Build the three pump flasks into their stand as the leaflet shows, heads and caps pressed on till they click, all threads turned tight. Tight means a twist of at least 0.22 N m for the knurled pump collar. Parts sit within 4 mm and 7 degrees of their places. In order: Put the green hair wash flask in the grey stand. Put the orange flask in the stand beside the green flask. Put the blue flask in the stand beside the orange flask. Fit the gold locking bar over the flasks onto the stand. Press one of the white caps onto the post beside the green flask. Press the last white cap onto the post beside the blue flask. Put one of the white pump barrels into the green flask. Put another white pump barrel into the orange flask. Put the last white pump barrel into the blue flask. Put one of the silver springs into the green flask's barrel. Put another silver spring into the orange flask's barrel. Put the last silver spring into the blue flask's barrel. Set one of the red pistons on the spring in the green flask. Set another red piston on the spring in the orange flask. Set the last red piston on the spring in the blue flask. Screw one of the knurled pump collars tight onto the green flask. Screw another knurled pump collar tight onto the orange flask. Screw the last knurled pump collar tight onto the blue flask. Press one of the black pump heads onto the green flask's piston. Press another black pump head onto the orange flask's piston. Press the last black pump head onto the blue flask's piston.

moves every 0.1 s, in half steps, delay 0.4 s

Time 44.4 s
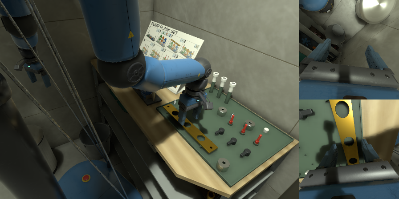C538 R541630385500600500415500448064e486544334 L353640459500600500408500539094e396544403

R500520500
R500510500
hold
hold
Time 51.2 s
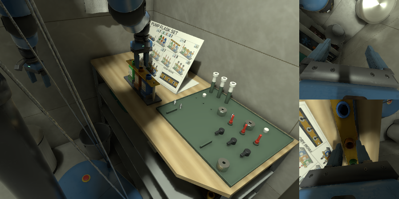C538 R492606458501600499414500448032e485527381 L353640459500600500408500539094e396544403

R614492452491448488500
R617494460490448485500
R620492471492448486500
R622492480494448487500
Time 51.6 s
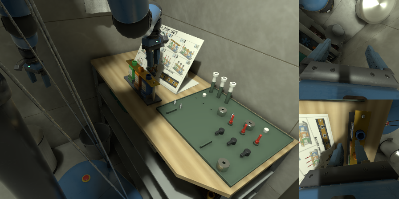C538 R511602446507600494435500424032e490532372 L353640459500600500408500539094e396544403

R624492488495450485500
R624492497497452485500
R621492506499454486500
R617492513499456486500
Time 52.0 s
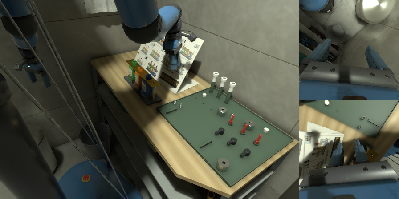C538 R537600440519598494470500405032e497533370 L353640459500600500408500539094e396544403

R596494513501464487500
R571494513503474490500
R541496509501484494500
hold
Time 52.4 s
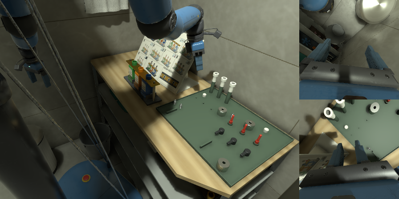C538 R564599441530595501505499400032e506529372 L353640459500600500408500539094e396544403

hold
hold
hold
L500502500
